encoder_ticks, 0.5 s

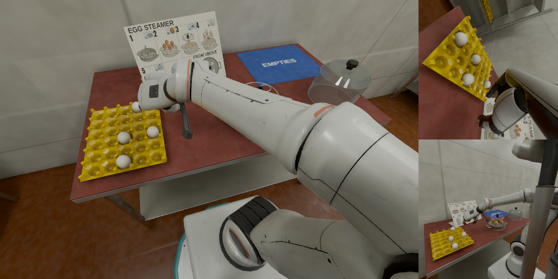R joints -17 -26 134 17 27 -90, 510 156 125, 58 -23 -78, 36 93 -1, 33, tips 21 29 177, 21 105 178, 9 62 105, -14 57 94, -30 55 84. Torso joints 308. Base. Camera 11 137 566, 58 -16 -80, -27 -96 0
1851,1751,3572,2237,2361,1028,33,21,29,177,21,105,178,9,62,105,-14,57,94,-30,55,84,308,0,0,2048

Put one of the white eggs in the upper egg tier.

1803,1788,3584,2467,2425,667,34,21,29,177,21,104,178,9,62,105,-14,57,93,-30,56,84,308,0,0,2048
